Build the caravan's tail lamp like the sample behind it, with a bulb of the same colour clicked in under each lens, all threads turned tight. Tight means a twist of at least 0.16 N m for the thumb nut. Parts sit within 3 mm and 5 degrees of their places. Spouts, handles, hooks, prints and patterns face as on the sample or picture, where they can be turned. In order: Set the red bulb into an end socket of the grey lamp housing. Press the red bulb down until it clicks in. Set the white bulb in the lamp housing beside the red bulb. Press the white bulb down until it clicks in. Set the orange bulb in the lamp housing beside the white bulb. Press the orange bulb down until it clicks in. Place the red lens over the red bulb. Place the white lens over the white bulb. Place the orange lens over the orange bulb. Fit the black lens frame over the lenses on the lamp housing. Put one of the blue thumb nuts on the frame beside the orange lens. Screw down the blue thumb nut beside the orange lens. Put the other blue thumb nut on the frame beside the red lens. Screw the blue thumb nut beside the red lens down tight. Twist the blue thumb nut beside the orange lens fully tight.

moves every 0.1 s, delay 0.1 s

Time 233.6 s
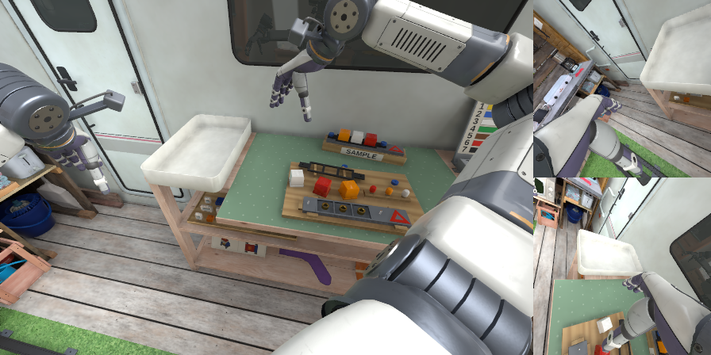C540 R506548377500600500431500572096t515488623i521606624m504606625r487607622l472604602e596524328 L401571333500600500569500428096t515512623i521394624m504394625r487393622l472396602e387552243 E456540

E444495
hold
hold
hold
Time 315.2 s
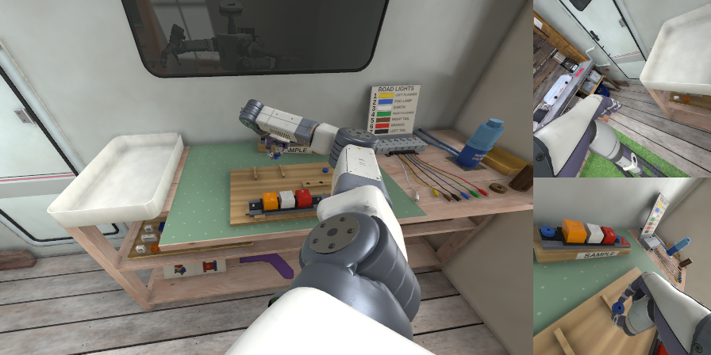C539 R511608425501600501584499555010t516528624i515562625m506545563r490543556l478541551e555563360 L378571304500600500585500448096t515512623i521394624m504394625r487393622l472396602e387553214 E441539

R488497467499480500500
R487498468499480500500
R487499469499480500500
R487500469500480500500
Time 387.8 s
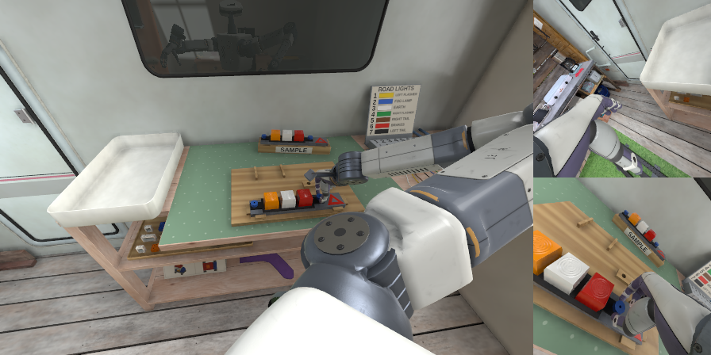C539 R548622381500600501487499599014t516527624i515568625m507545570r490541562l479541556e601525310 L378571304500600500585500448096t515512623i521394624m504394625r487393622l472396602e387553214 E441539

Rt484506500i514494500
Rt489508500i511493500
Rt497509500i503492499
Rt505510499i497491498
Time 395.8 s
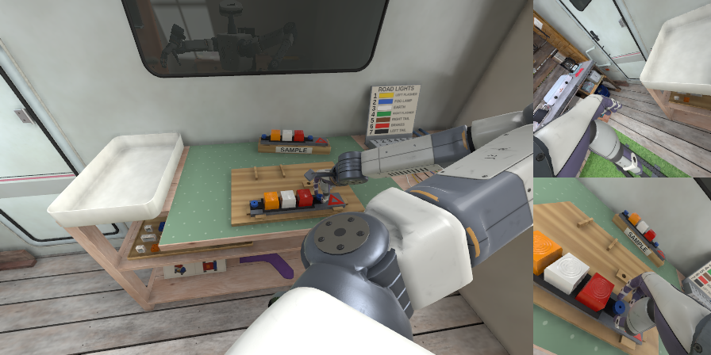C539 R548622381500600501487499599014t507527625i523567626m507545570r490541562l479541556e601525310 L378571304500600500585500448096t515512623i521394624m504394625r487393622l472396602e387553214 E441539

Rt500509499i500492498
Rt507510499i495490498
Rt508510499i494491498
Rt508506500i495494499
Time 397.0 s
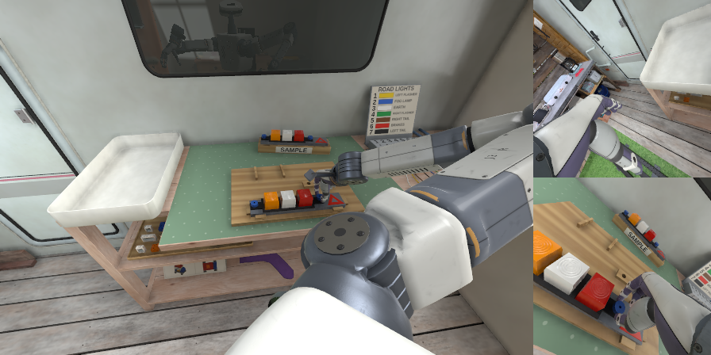C539 R548622381500600501487499599009t511530625i518564626m507545570r490541562l479541556e601525310 L378571304500600500585500448096t515512623i521394624m504394625r487393622l472396602e387553214 E441539

Rt504499500i499502500
Rt502496500i499504500
Rt500496500i500504500
Rt494498500i505502500
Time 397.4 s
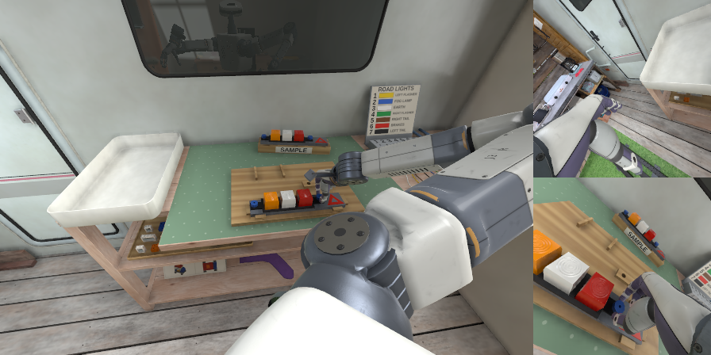C539 R548622381500600501487499599013t516528625i515567626m507545570r490541562l479541556e601525310 L378571304500600500585500448096t515512623i521394624m504394625r487393622l472396602e387553214 E441539

Rt488502500i512498500
Rt484506500i514494500
Rt489508499i510492499
Rt497509499i503492499
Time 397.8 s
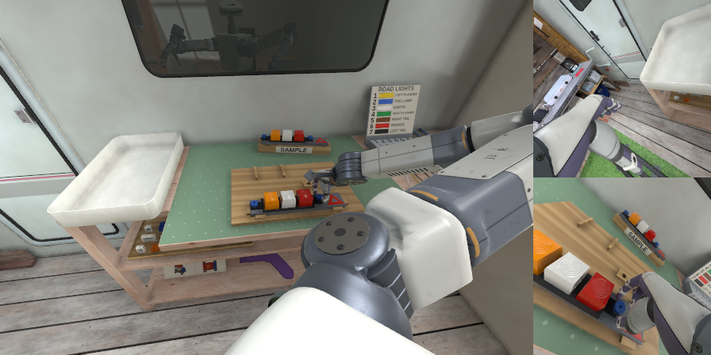C539 R548622381500600501487499599012t504528625i526566626m507545570r490541562l479541556e601525310 L378571304500600500585500448096t515512623i521394624m504394625r487393622l472396602e387553214 E441539

Rt505510499i497491498
Rt508510499i494490498
Rt508506500i495493499
Rt509505499i496494498
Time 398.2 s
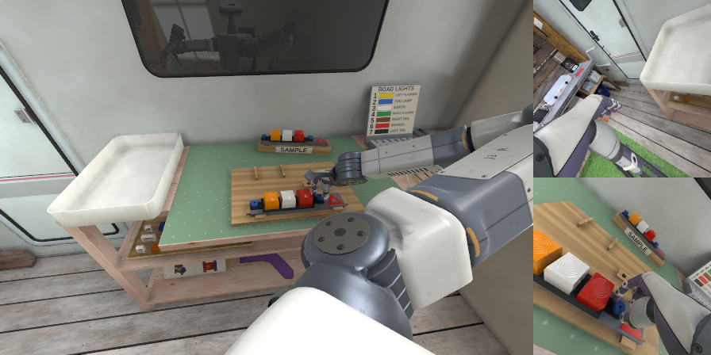C539 R548622381500600501487499599000t502536624i528558625m507545570r490541562l479541556e601525310 L378571304500600500585500448096t515512623i521394624m504394625r487393622l472396602e387553214 E441539

Rt509505499i495494497
Rt510506498i495494497
Rt510506498i494494497
Rt511507497i494493497
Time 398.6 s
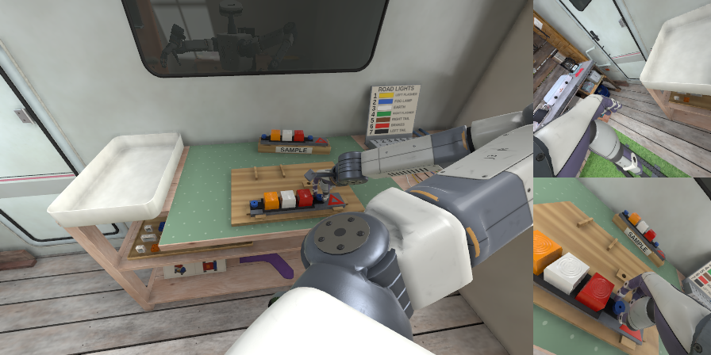C539 R548622381500600501487499599004t505533624i525561625m507545570r490541562l479541556e601525310 L378571304500600500585500448096t515512623i521394624m504394625r487393622l472396602e387553214 E441539

Rt511508497i494493497
Rt510509497i496491497
hold
Rt503500500i498501500
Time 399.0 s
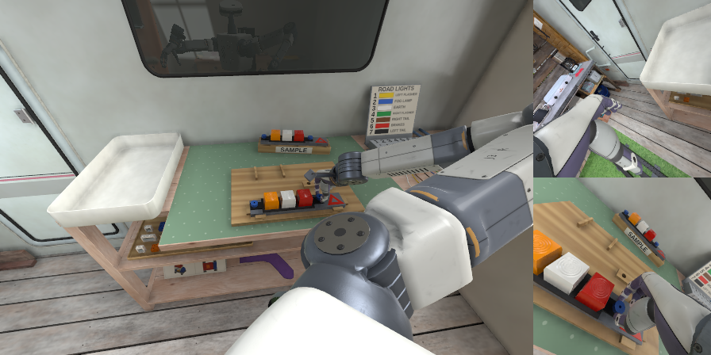C539 R548622381500600501487499599009t513530624i517564625m507545570r490541562l479541556e601525310 L378571304500600500585500448096t515512623i521394624m504394625r487393622l472396602e387553214 E441539

Rt502497500i498504500
Rt502496500i499505500
Rt498497500i503503500
Rt490500500i509500500
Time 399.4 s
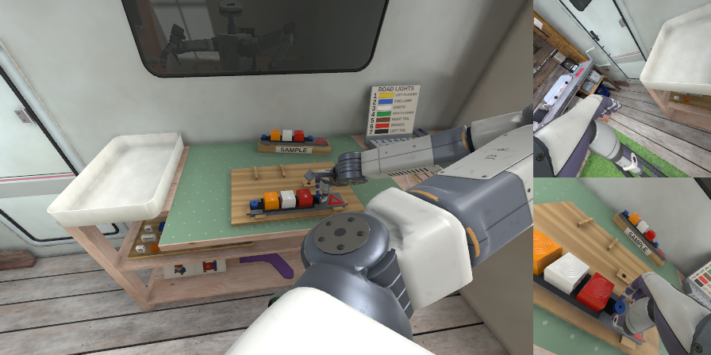C539 R548622381500600501487499599014t516527624i515567625m507545570r490541562l479541556e601525310 L378571304500600500585500448096t515512623i521394624m504394625r487393622l472396602e387553214 E441539

Rt485505500i514495500
Rt486508500i513493500
Rt493509499i506492499
Rt502509499i499491498
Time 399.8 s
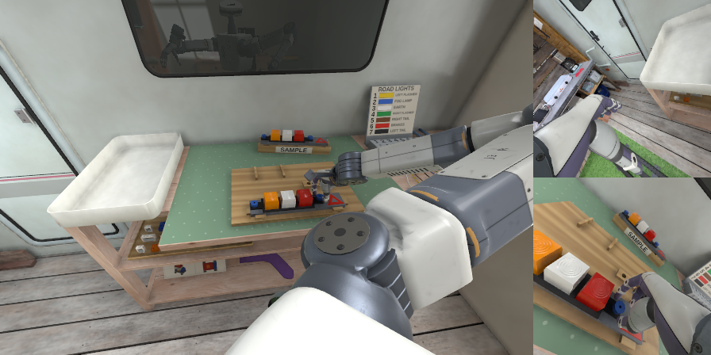C539 R548622381500600501487499599012t504528624i527566626m507545570r490541562l479541556e601525310 L378571304500600500585500448096t515512623i521394624m504394625r487393622l472396602e387553214 E441539

Rt507510499i494490498
Rt509507500
Rt509506500i495494498
Rt509506499
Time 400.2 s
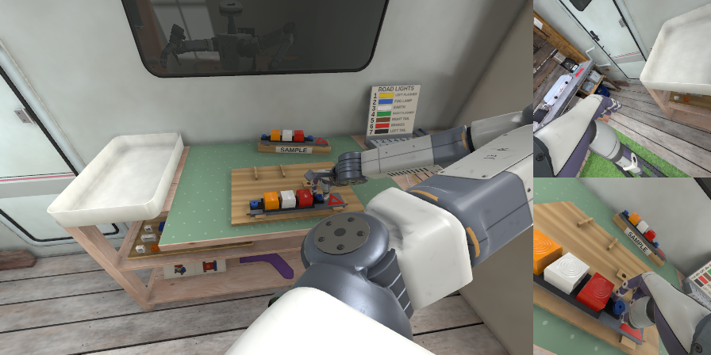C539 R548622381500600501487499599001t501536624i528558625m507545570r490541562l479541556e601525310 L378571304500600500585500448096t515512623i521394624m504394625r487393622l472396602e387553214 E441539

Rt510506498i495494497
Rt510506498i494494497
Rt511507498i493493497
Rt511508497i494493497
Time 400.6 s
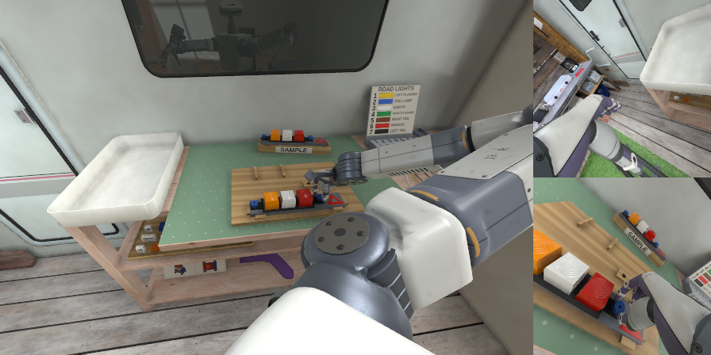C539 R548622381500600501487499599005t506533624i524562625m507545570r490541562l479541556e601525310 L378571304500600500585500448096t515512623i521394624m504394625r487393622l472396602e387553214 E441539

Rt510509497i495492497
Rt509510497
Rt504500500i497500500
Rt502498499i498503500
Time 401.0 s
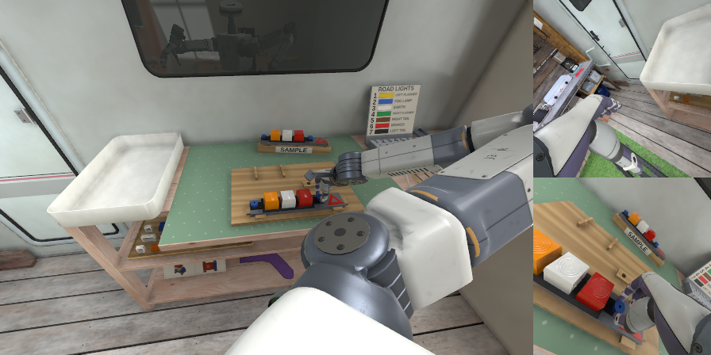C539 R548622381500600501487499599009t514530624i516564625m507545570r490541562l479541556e601525310 L378571304500600500585500448096t515512623i521394624m504394625r487393622l472396602e387553214 E441539

Rt502496499i499504500
Rt500497500i501503500
Rt493499500i507501500
Rt486503500i512497500
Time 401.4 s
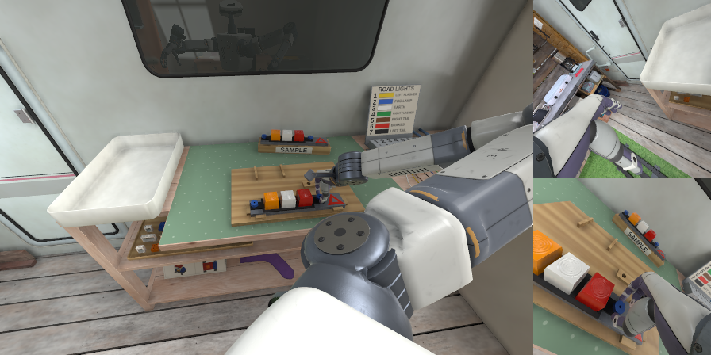C539 R548622381500600501487499599015t516527624i515568625m507545570r490541562l479541556e601525310 L378571304500600500585500448096t515512623i521394624m504394625r487393622l472396602e387553214 E441539

Rt485507500i514494500
Rt490508500i509493500
Rt499509500i502492499
Rt506510499i496490498
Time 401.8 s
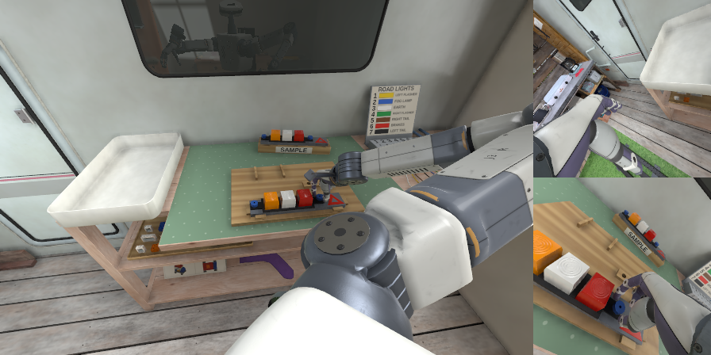C539 R548622381500600501487499599009t501530624i529564625m507545570r490541562l479541556e601525310 L378571304500600500585500448096t515512623i521394624m504394625r487393622l472396602e387553214 E441539

Rt508510499i494490497
Rt509506500i495493498
Ri495494498
Rt509505499i495494498
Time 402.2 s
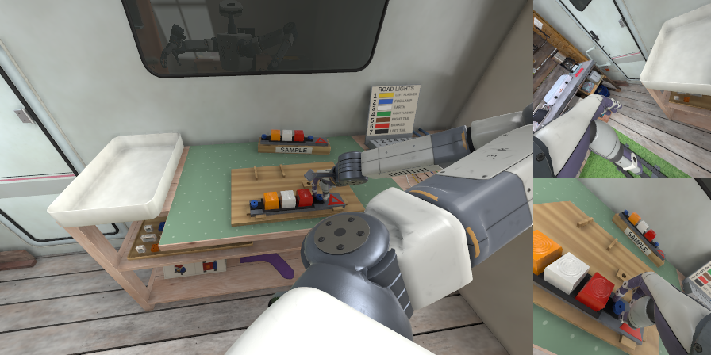C539 R548622381500600501487499599001t502536624i528559625m507545570r490541562l479541556e601525310 L378571304500600500585500448096t515512623i521394624m504394625r487393622l472396602e387553214 E441539

Rt510506498i494494497
Rt511506497i494494497
Rt512507497i494493497
Rt511509497i494492497
